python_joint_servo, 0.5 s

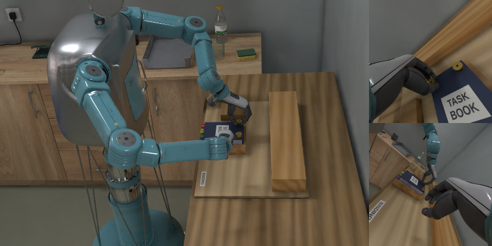R joints 64 60 -77 85 135 -52 -81, 474 -234 1001, 7 34 -94, 19 92 35, 21, tips 15 29 125, 24 64 126, 6 65 125. L joints 77 16 -102 91 35 -76 97, 508 38 933, 0 0 -100, -99 -13 0, 12, tips 18 -33 124, 24 -57 125, 6 -62 125. Torso joints 401. Base. Camera 599 -1634 2138, -15 80 -58, 99 11 -10
right.servo_j([1.117, 1.040, -1.336, 1.477, 2.359, -0.908, -1.421])
right.gripper.move(0.021)
right.move_thumb(0.015, 0.029, 0.125)
right.move_index(0.024, 0.064, 0.126)
right.move_middle(0.006, 0.065, 0.125)
left.servo_j([1.346, 0.275, -1.782, 1.591, 0.607, -1.321, 1.698])
left.gripper.move(0.012)
left.move_thumb(0.018, -0.033, 0.124)
left.move_index(0.024, -0.057, 0.125)
left.move_middle(0.006, -0.062, 0.125)
torso.move(0.401)
base.move(0.000, 0.000, 0.000)

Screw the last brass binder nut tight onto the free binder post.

right.servo_j([1.122, 1.041, -1.336, 1.480, 2.356, -0.909, -1.415])
right.move_thumb(0.014, 0.029, 0.125)
left.servo_j([1.476, 0.437, -1.926, 1.602, 0.832, -0.675, 0.949])
left.gripper.move(0.001)
left.move_thumb(0.017, -0.034, 0.124)
left.move_index(0.023, -0.056, 0.125)
left.move_middle(0.006, -0.061, 0.126)
torso.move(0.400)
